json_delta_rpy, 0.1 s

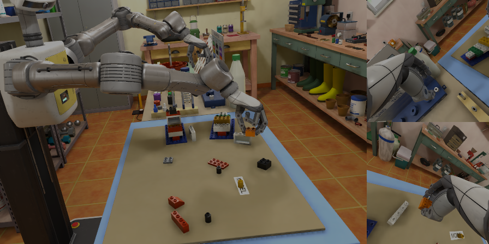R 804 -233 90, 0 0 -100, 93 -37 0, 25, tips 15 30 134, 27 71 136, 7 72 135, -11 46 60. L 684 272 228, 0 0 -100, -98 21 0, 44, tips 14 -21 134, 26 -81 135, 7 -81 135, -11 -44 71. Base. Camera 575 -1170 520, 0 93 -37, 99 -4 -9

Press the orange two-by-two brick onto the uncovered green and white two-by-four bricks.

{"right": {"position": {"x": -4.7, "y": 22.6, "z": 3.7}, "rotation": {"roll": -0.1, "pitch": -0.1, "yaw": 0.8}, "grip": 0.10}}
